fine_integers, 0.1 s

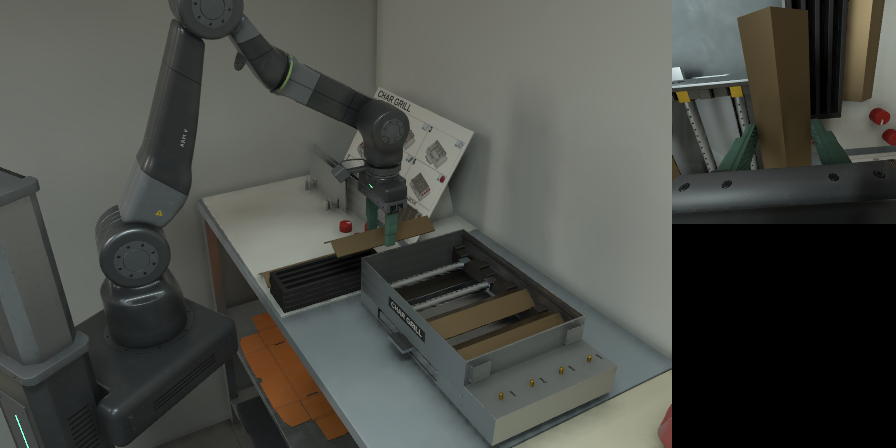R 416 -305 1009, 0 1 -100, 51 86 1, 60. Base. Camera -492 -814 1603, 72 49 -48, 55 -83 -2
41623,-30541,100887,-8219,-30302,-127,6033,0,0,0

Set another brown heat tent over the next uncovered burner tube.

40994,-36570,101105,-8230,-30313,-3,5034,-1,-10,-3
